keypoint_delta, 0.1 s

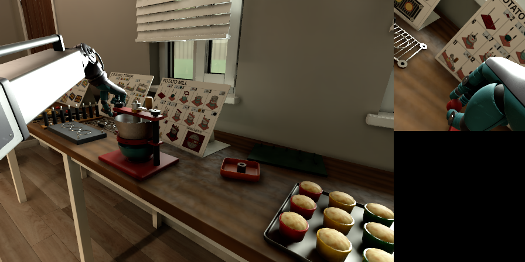R -318 188 788, -1 100 1, 58 0 81, 13, tips 15 33 122, 24 61 123, 6 60 123, -8 29 69, -16 31 59. Base. Camera 331, 1 30 95, 100 -4 0

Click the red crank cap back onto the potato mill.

R507450492508501510494501489t501512496i499495499m500495498r500499496l500500498 B500500500
